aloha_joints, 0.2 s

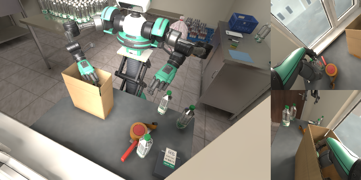R joints 82 45 -77 97 99 -53 -10, 509 -37 243, -9 20 -98, 52 85 12, 21, tips 16 28 124, 24 62 125, 7 65 125, -10 43 56, -22 42 51. L joints 73 81 -50 108 87 -64 14, 513 335 355, 11 -12 -99, -96 23 -14, 55, tips 15 -12 125, 24 -81 125, 7 -82 125, -10 -40 66, -22 -39 60. Torso joints 291. Base. Camera 969 400 792, -66 -23 -72, -41 91 8
[1.277, 1.415, -0.877, 1.880, 1.526, -1.117, 0.246, 0.57, 0.015, -0.012, 0.125, 0.024, -0.081, 0.125, 0.007, -0.082, 0.125, -0.010, -0.040, 0.066, -0.022, -0.039, 0.060, 1.437, 0.782, -1.341, 1.697, 1.726, -0.931, -0.167, 0.22, 0.016, 0.028, 0.124, 0.024, 0.062, 0.125, 0.007, 0.065, 0.125, -0.010, 0.043, 0.056, -0.022, 0.042, 0.051, 0.291, 0.000, 0.000, 0.000]

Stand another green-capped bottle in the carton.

[1.277, 1.418, -0.877, 1.882, 1.527, -1.116, 0.246, 0.57, 0.015, -0.011, 0.125, 0.024, -0.081, 0.125, 0.007, -0.082, 0.125, -0.010, -0.040, 0.065, -0.021, -0.039, 0.060, 1.413, 0.785, -1.347, 1.699, 1.713, -0.911, -0.176, 0.06, 0.019, 0.059, 0.112, 0.021, 0.048, 0.120, 0.006, 0.048, 0.117, -0.011, 0.043, 0.056, -0.021, 0.041, 0.051, 0.291, 0.000, 0.000, 0.000]
